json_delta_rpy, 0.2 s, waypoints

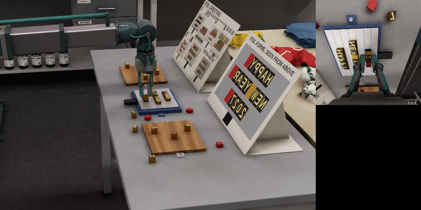R 819 -17 54, 0 0 -100, -100 1 0, 17. Base. Camera 482 -1742 808, 20 89 -42, 98 -21 2

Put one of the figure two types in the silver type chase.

{"arm": {"position": {"x": 0.0, "y": -2.0, "z": -3.0}, "rotation": {"roll": -0.1, "pitch": -0.1, "yaw": -0.2}, "grip": 0.07}, "base": {"forward": 0.0, "left": 0.1, "turn_left": 0.0}}
